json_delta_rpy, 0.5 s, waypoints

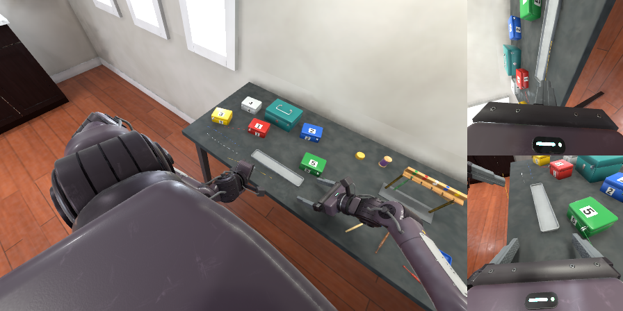R 543 132 896, 0 82 -57, 100 0 0, 110. L 421 330 928, 78 25 -58, -54 -20 -82, 0. Camera 103 59 1574, 38 46 -80, 77 -64 0

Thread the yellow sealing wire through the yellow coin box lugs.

{"right": {"position": {"x": 0.1, "y": -0.1, "z": 0.0}}, "left": {"position": {"x": 1.0, "y": 67.2, "z": -4.2}, "rotation": {"roll": -0.9, "pitch": 0.0, "yaw": 2.0}, "grip": 0.01}}
